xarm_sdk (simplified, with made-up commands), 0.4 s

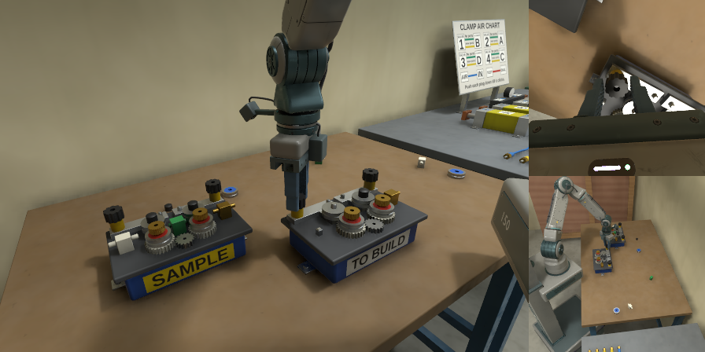R 476 -37 106, 0 0 -100, -5 -100 0, 34. Base. Camera 345 397 359, 36 -83 -42, -92 -38 -5
arm.set_servo_cartesian([475.7, -37.0, 105.6, -179.9, 0.0, -3.1])
arm.set_gripper_position(266)
base.move(0.0, 0.0, 0.0)

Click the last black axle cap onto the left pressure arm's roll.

arm.set_servo_cartesian([529.4, -42.9, 147.9, -180.0, -1.8, 3.7])
